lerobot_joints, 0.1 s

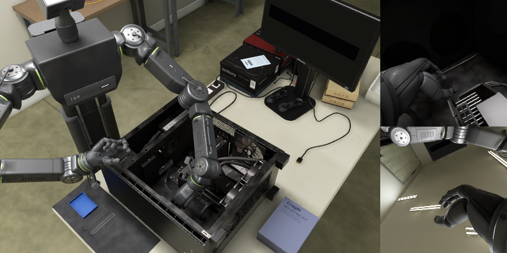R joints 85 51 -116 121 -95 -56 64, 492 -47 430, 82 26 50, -40 90 18, 28, tips 13 19 104, 20 59 105, 5 59 105, -8 34 56, -18 33 50. L joints 54 26 -71 57 104 -64 -56, 528 99 80, -28 -7 -96, -25 97 0, 16, tips 13 -19 105, 13 -59 106, 5 -37 62, -8 -34 55, -18 -33 50. Torso joints 776. Base. Camera 1099 -192 1169, -58 36 -73, 55 83 -2
{"right_j1.pos": 84.8, "right_j2.pos": 50.6, "right_j3.pos": -116.3, "right_j4.pos": 120.6, "right_j5.pos": -94.9, "right_j6.pos": -56.1, "right_j7.pos": 63.6, "right_grip.pos": 35, "right_thumb_x.pos": 12.5, "right_thumb_y.pos": 18.7, "right_thumb_z.pos": 104.4, "right_index_x.pos": 19.9, "right_index_y.pos": 59.2, "right_index_z.pos": 105.2, "right_middle_x.pos": 4.9, "right_middle_y.pos": 59.2, "right_middle_z.pos": 105.0, "right_ring_x.pos": -8.2, "right_ring_y.pos": 33.9, "right_ring_z.pos": 55.7, "right_little_x.pos": -18.1, "right_little_y.pos": 32.6, "right_little_z.pos": 50.5, "left_j1.pos": 54.4, "left_j2.pos": 26.5, "left_j3.pos": -70.9, "left_j4.pos": 57.4, "left_j5.pos": 103.9, "left_j6.pos": -63.9, "left_j7.pos": -56.0, "left_grip.pos": 20, "left_thumb_x.pos": 12.6, "left_thumb_y.pos": -19.3, "left_thumb_z.pos": 104.6, "left_index_x.pos": 12.9, "left_index_y.pos": -59.3, "left_index_z.pos": 105.7, "left_middle_x.pos": 5.2, "left_middle_y.pos": -36.9, "left_middle_z.pos": 62.1, "left_ring_x.pos": -8.3, "left_ring_y.pos": -34.2, "left_ring_z.pos": 55.0, "left_little_x.pos": -18.3, "left_little_y.pos": -33.2, "left_little_z.pos": 49.6, "t1.pos": 775.7, "forward.pos": 0.0, "left.pos": 0.0, "turn_left.pos": 0.0}

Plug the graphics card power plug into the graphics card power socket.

{"right_j1.pos": 84.8, "right_j2.pos": 50.6, "right_j3.pos": -116.3, "right_j4.pos": 120.6, "right_j5.pos": -94.9, "right_j6.pos": -56.1, "right_j7.pos": 63.6, "right_grip.pos": 35, "right_thumb_x.pos": 12.6, "right_thumb_y.pos": 18.5, "right_thumb_z.pos": 104.5, "right_index_x.pos": 19.9, "right_index_y.pos": 59.4, "right_index_z.pos": 105.3, "right_middle_x.pos": 4.9, "right_middle_y.pos": 59.4, "right_middle_z.pos": 105.1, "right_ring_x.pos": -7.8, "right_ring_y.pos": 33.9, "right_ring_z.pos": 55.3, "right_little_x.pos": -17.1, "right_little_y.pos": 32.4, "right_little_z.pos": 50.1, "left_j1.pos": 52.5, "left_j2.pos": 23.3, "left_j3.pos": -70.4, "left_j4.pos": 51.0, "left_j5.pos": 103.9, "left_j6.pos": -63.1, "left_j7.pos": -60.9, "left_grip.pos": 20, "left_thumb_x.pos": 12.7, "left_thumb_y.pos": -18.5, "left_thumb_z.pos": 104.7, "left_index_x.pos": 12.8, "left_index_y.pos": -59.4, "left_index_z.pos": 105.7, "left_middle_x.pos": 5.2, "left_middle_y.pos": -36.9, "left_middle_z.pos": 62.1, "left_ring_x.pos": -8.3, "left_ring_y.pos": -34.2, "left_ring_z.pos": 55.1, "left_little_x.pos": -18.0, "left_little_y.pos": -33.2, "left_little_z.pos": 48.9, "t1.pos": 775.7, "forward.pos": 0.0, "left.pos": -0.2, "turn_left.pos": 0.0}
